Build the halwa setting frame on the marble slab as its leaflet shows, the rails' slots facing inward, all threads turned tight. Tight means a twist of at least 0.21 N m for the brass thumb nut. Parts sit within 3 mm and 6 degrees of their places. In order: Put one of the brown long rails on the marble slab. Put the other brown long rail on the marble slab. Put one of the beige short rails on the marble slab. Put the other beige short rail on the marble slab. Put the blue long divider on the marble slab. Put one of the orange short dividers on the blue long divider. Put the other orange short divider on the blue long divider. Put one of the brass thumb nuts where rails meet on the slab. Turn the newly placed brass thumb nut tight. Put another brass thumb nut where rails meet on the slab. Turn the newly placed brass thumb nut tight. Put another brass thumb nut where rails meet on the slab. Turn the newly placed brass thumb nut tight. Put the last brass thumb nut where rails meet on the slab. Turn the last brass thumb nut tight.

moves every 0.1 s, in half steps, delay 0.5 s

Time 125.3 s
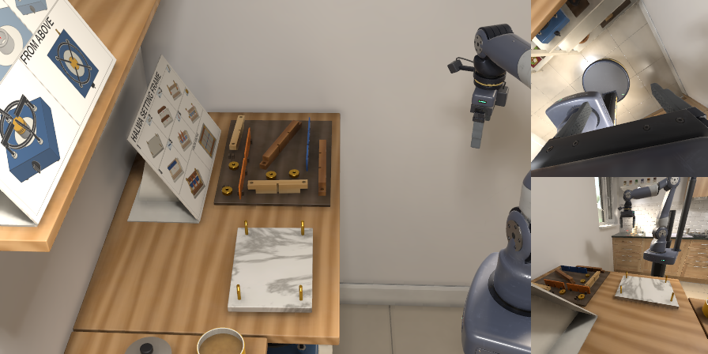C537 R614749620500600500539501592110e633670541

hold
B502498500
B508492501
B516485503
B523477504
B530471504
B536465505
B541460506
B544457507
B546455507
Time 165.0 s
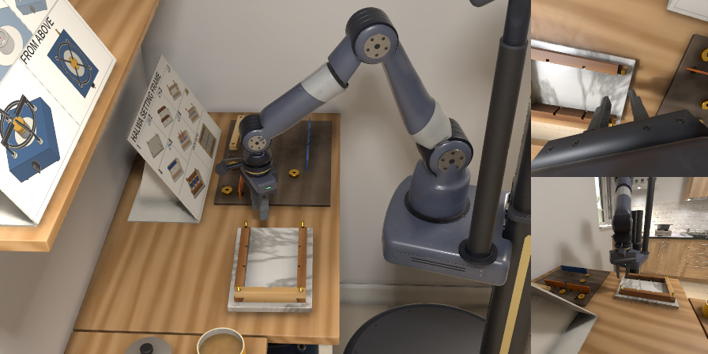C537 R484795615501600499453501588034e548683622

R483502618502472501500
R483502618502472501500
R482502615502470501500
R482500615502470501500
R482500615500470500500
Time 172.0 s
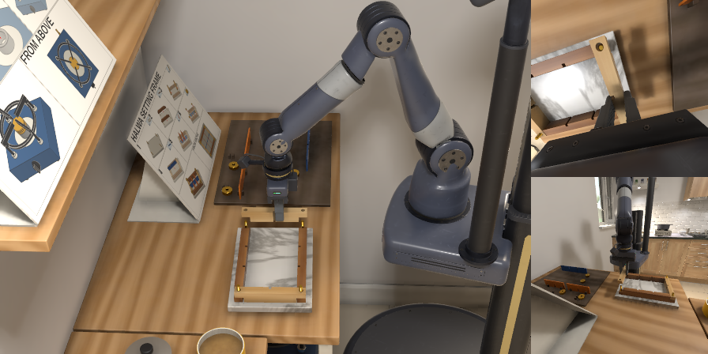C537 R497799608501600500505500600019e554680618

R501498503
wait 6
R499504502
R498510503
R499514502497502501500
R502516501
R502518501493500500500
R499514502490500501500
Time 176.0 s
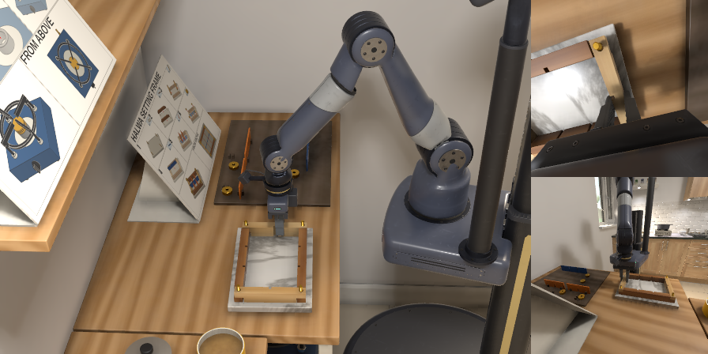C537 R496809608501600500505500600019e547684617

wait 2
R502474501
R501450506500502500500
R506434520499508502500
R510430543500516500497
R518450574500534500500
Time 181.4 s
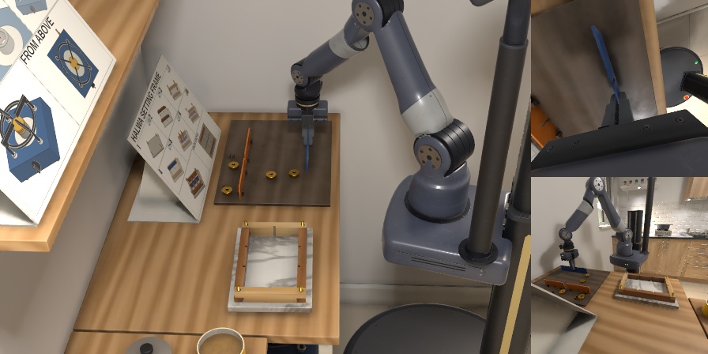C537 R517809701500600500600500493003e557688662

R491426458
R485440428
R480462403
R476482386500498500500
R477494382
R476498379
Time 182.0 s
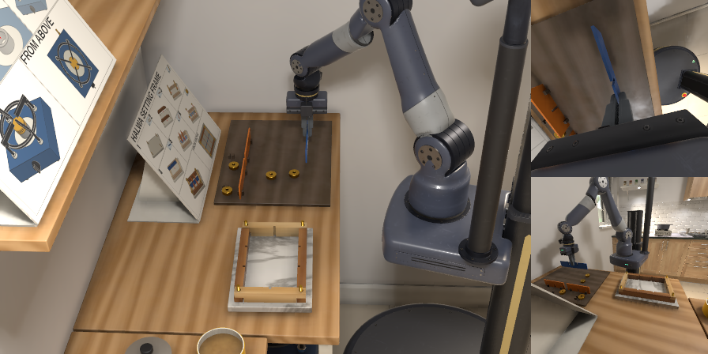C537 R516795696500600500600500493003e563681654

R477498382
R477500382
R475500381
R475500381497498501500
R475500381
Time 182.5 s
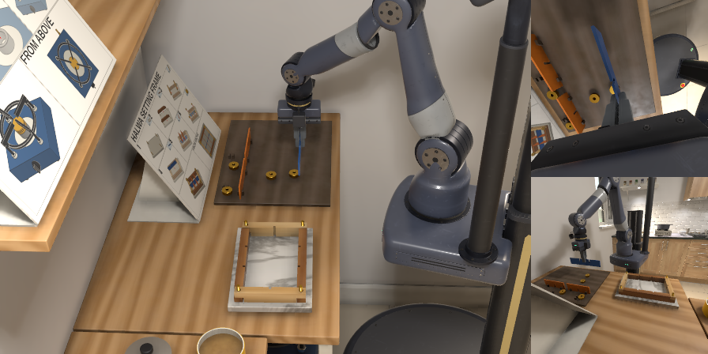C537 R510790666501600501600500494003e566676639

R475502381
R475502381
R474500383
R475500381
R475500381
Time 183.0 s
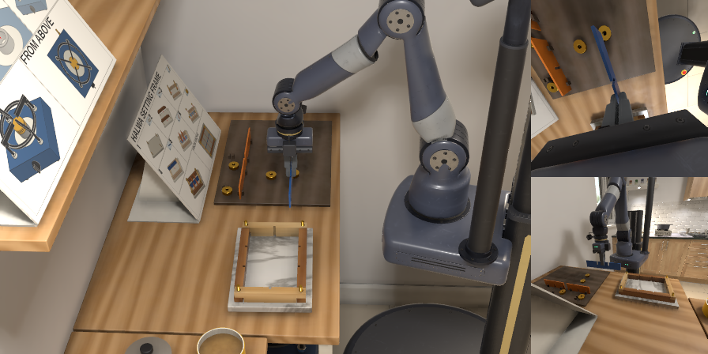C537 R503790634501600501600499495003e565675628

R476502384497498501500
R479506398
R482512414
R487522439
R493526464
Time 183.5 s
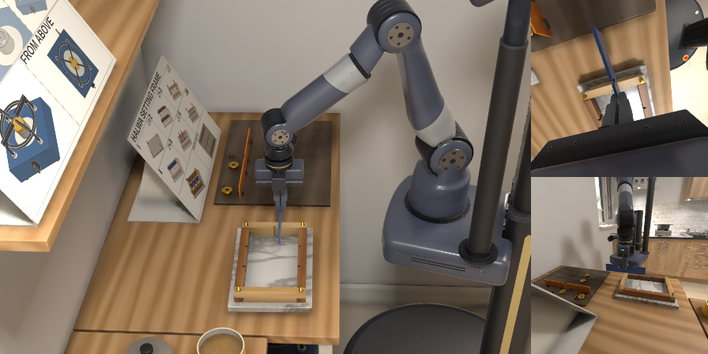C537 R496790601501600501600499495003e559678616

R497516483
hold
R502500501
hold
hold
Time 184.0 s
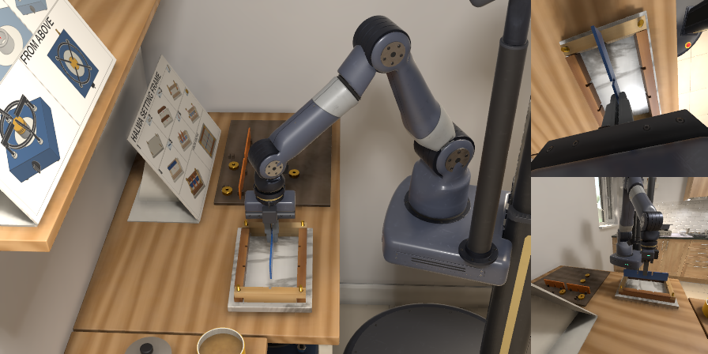C537 R492795581501600500600499495003e552683606

hold
R501498503
R502498504
hold
hold
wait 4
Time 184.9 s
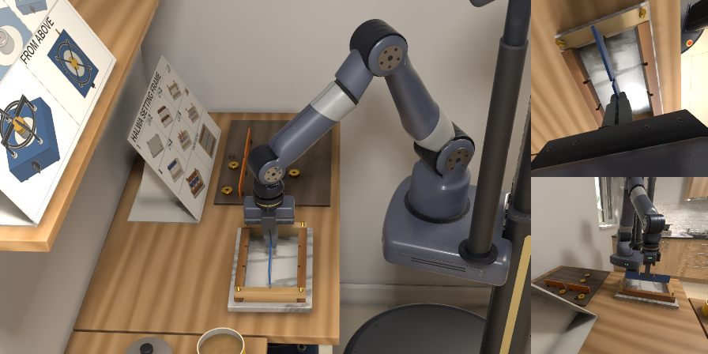C537 R492796580501600500600499495003e551684606

R501506503
R501512503
R501514503
R502512501
R503512502
R503512502
R502512501
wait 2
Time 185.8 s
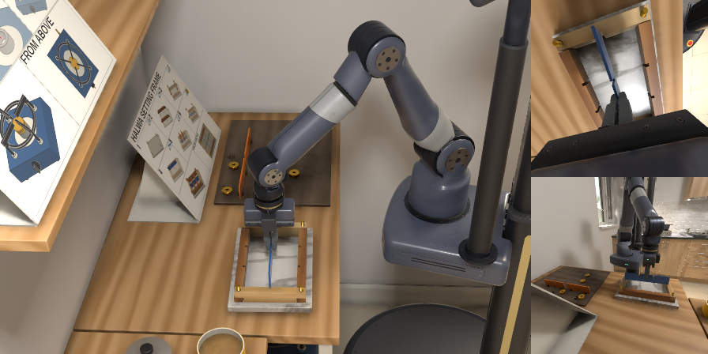C537 R492798580501600500600499495003e550685605

hold
R503514502
R503526502
R502528501
R502522501
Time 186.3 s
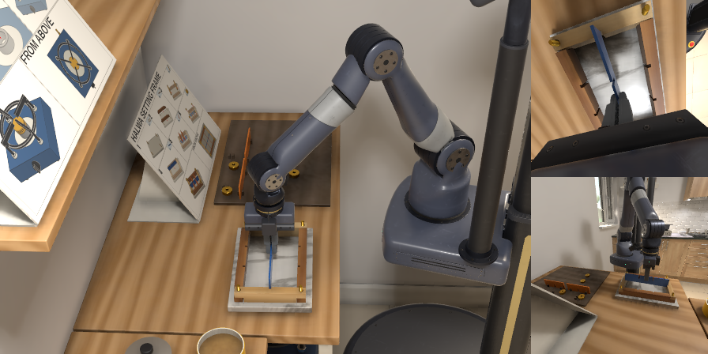C537 R492800580501600501600499495003e549685605

R502524501
R502526501
hold
hold
R503518502493500500500
R501508503489500502500
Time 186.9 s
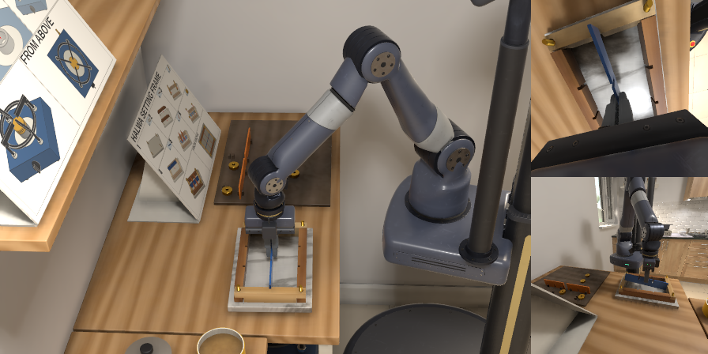C537 R492803580500600501600500495003e547686604

R501500503487500501500
R502490504486500500500
R502482504486500500500
R501478503488500500500
R500470500
R501466498
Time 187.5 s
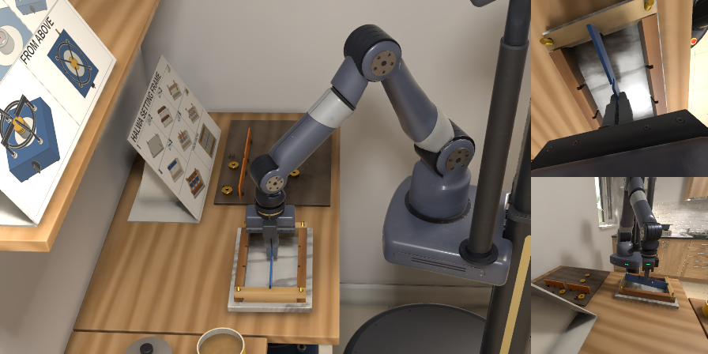C537 R492803580499600497600500495003e548686606

R503476499
hold
hold
hold
hold
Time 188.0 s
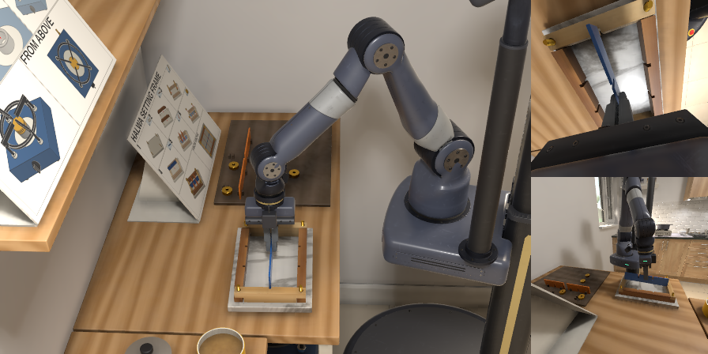C537 R492797581500599488600500496003e552683609

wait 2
R502502501493500500500
R503506499487502501500
R502510501
R502510501
R502512501
R502512501
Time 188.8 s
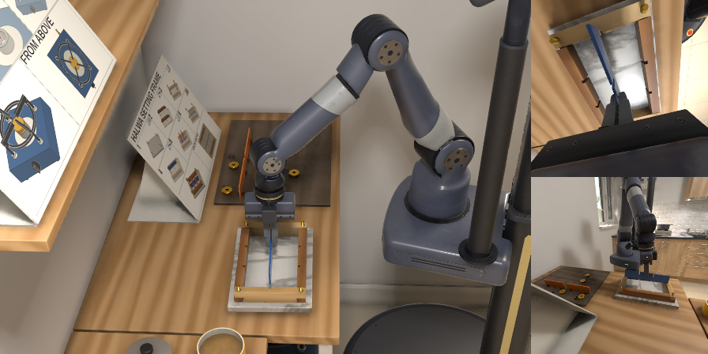C537 R492795580500599486600499496003e552683609

R502512501
R502512501
R502508501
hold
hold
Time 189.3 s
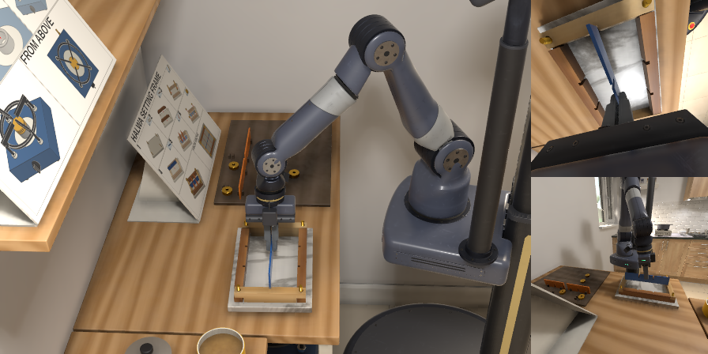C537 R492799580499598483600500495003e550683610

R502510501
R502520501
R502522501
R502516501
R503512502
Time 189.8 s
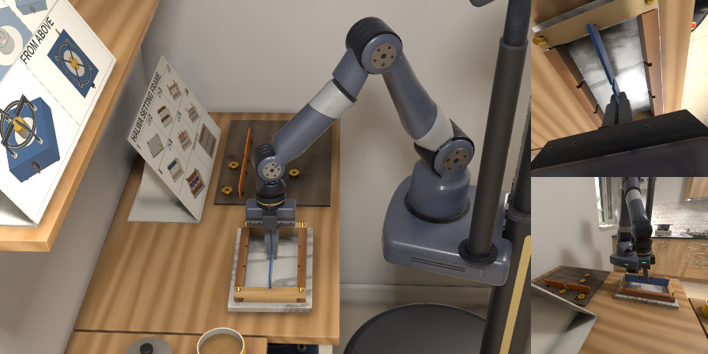C537 R492801580499598483600500495003e549684609

R503508502
hold
R501500503
hold
hold
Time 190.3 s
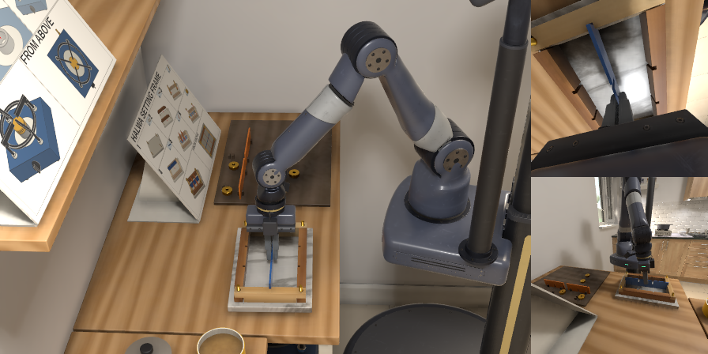C537 R492806580499598483600500495003e546686608

R502500501502500501517
hold
R502498501500500500500
hold
hold
hold
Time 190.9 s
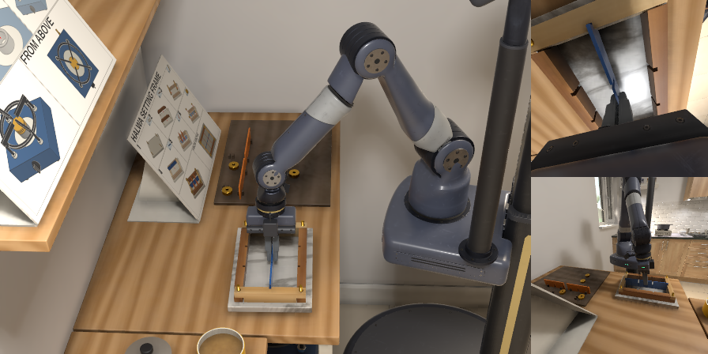C537 R492806580499598482600500495004e546686608

R499476504
R500452512
R494440539502500501500
R486444569504500501500
R477466597506502499500
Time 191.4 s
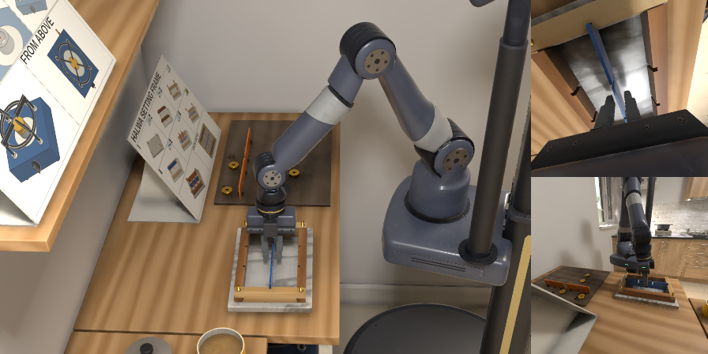C537 R492806580499598482600500495020e546686608

R474490612507502500500
R473498621507500500500
R473498621507500500500
R474500624507502500500
R475502622508502498500
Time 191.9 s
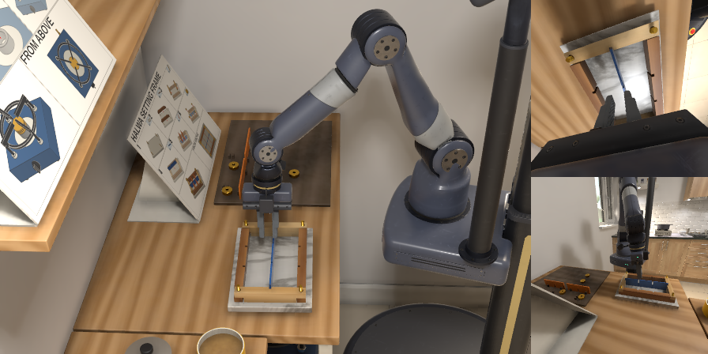C537 R488794594499599485600500494020e552682616

R473502621508502498500
R473500621509500501500
R473500621509500501500
R474502617507502500500
R478506603507502500500
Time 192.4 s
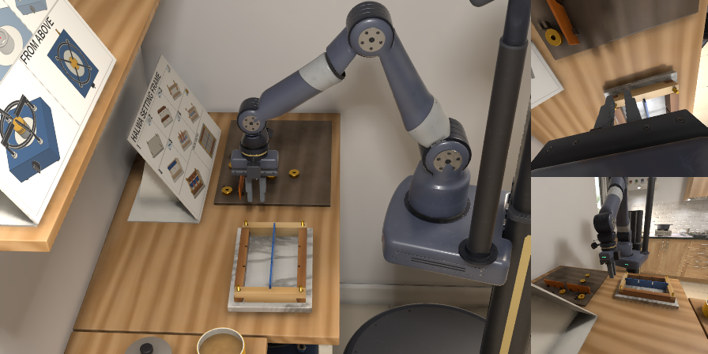C537 R481794627499600491600500493020e547684628

R482510586507500500500
R488520562506500499500
R494526539
R498518518
R499504504
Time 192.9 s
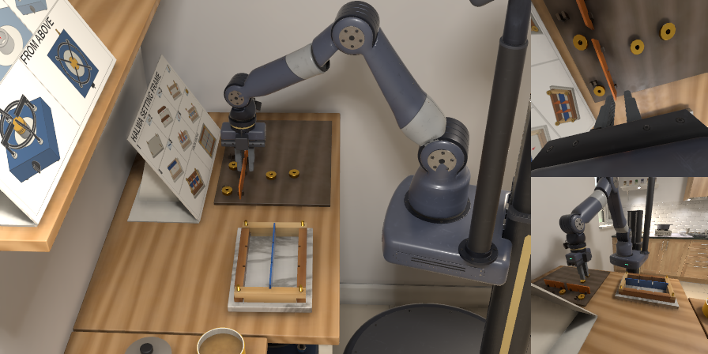C537 R473794658499600497600500492020e541690640

hold
hold
hold
hold
hold
